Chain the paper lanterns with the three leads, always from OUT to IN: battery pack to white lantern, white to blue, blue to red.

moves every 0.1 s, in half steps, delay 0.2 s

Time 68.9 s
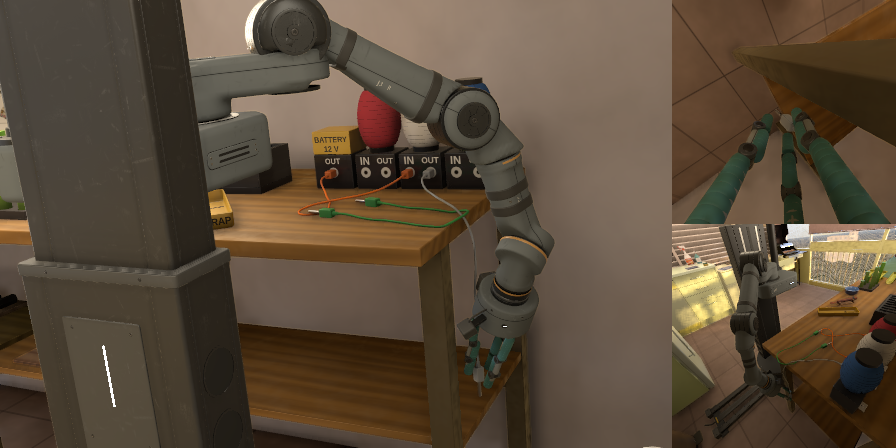C514 R551655583481588543405473514033e542536548

R500500500500500500467
hold
hold
hold
hold
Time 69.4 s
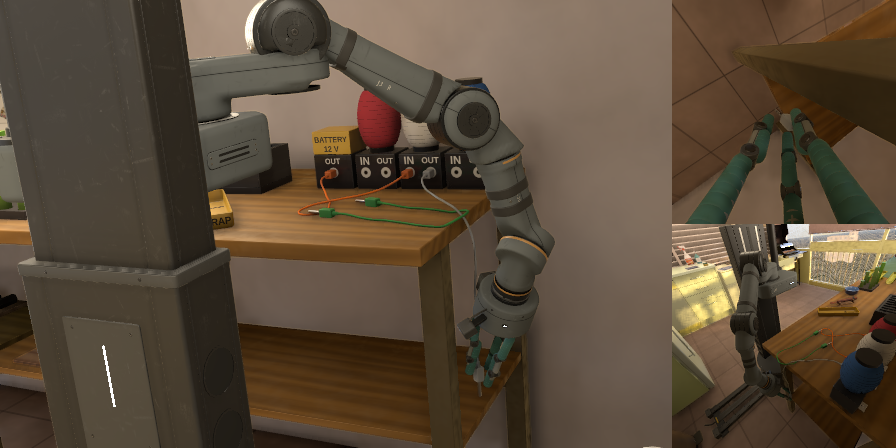C514 R551655583481588543405473514026e542536548

hold
hold
hold
hold
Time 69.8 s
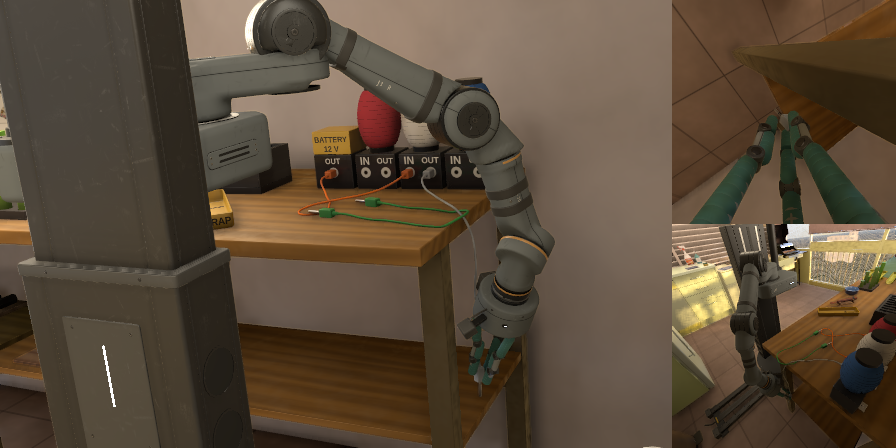C514 R551655583481588543405473514020e542536548

hold
R517494494500494494500
R533486486499486485500
R547478478499480479500
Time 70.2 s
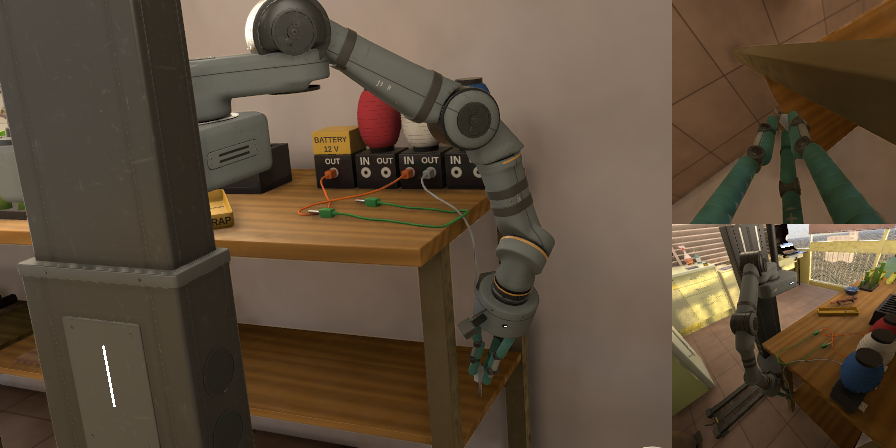C514 R551655583481588543405473514019e542536548

R557474475498476477500
R561472475497474475500
R559470476499472473500
R558464477499472473500
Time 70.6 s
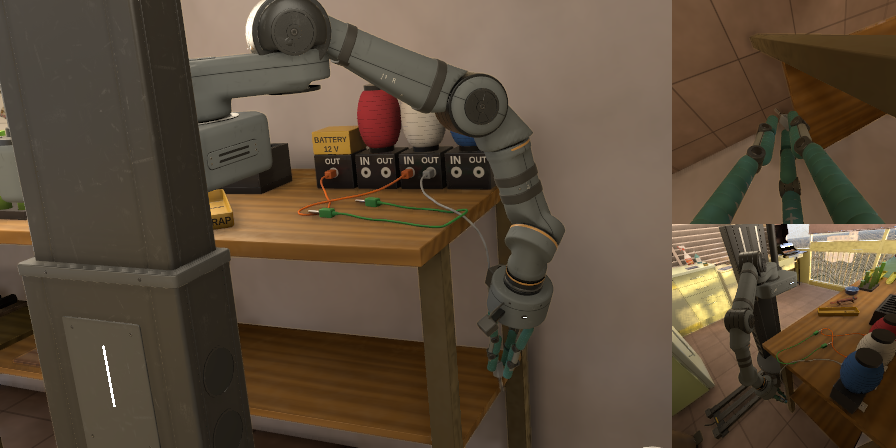C514 R561651579488591540401487500019e545530546

R554460480499474473500
R550454484499474473500
R545448488499474475500
R539440490499474475500
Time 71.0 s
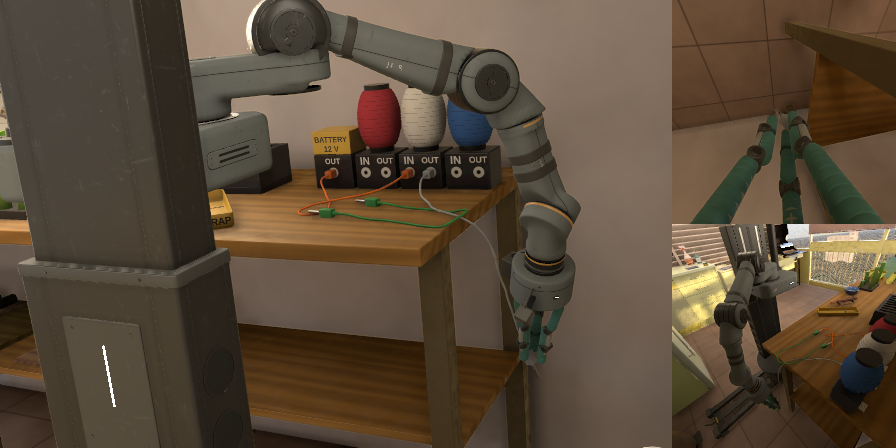C514 R573643574499593538402507480019e549522543

R532436495499472473500e503438484
R525434497499472473500
R517432500499472475500
R514430503501472474500
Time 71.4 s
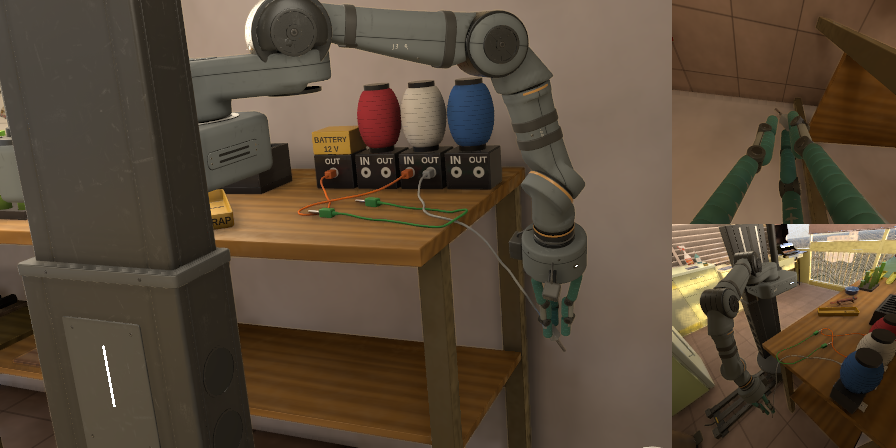C514 R582631572511592537412526461019e552508540

R513430506501472474500
R511430507499472475500
R508430510499472473500
R505430513500472472500
